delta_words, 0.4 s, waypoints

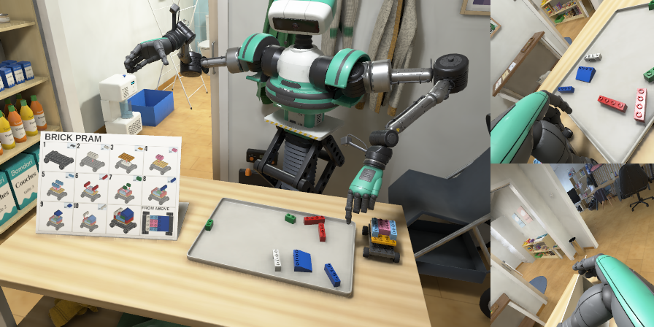R -299 296 1169, 6 34 -94, -100 3 -5, 96, tips 15 -12 123, 21 106 124, 4 106 125, -13 107 122, -28 104 102. L 327 636 876, 3 100 -3, 60 1 80, 52, tips 15 -1 124, 15 -92 126, 7 -43 74, -10 -41 66, -22 -39 60. Camera 732, 1 48 88, 100 -2 0

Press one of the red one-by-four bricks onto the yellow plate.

R right 0 L left 63 down 26 away 39 tipaway 1 cw 29 tipleft 1 open 1t500500500i500500500m500500499r500500500l500500499
